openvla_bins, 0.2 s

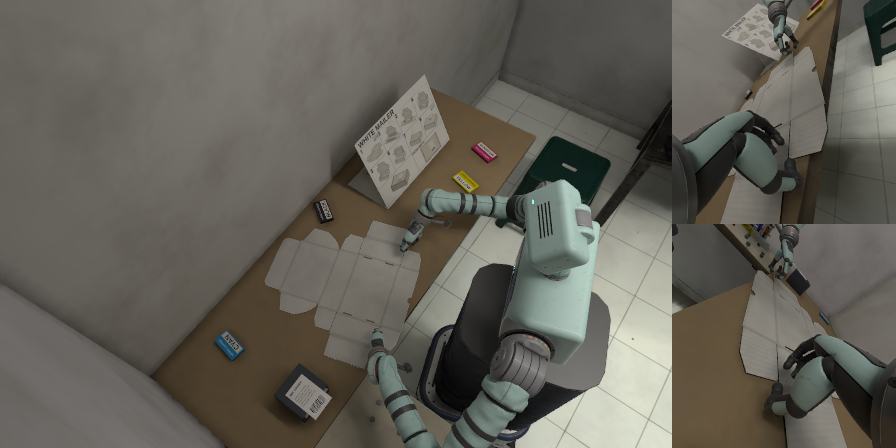R 256 84 1716, -3 59 81, -74 53 -41, 13, tips 14 21 90, 15 57 91, 5 37 63. L 134 385 1544, 4 41 91, 15 90 -41, 13, tips 14 -21 90, 14 -58 91, 5 -37 63. Base. Camera 1542, -6 -51 -86

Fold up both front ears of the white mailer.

129 132 134 128 128 128 43 128 128 128 128 128 128 128 128 128 128 132 135 128 128 128 43 128 128 128 128 128 128 128 128 128 128 128 128
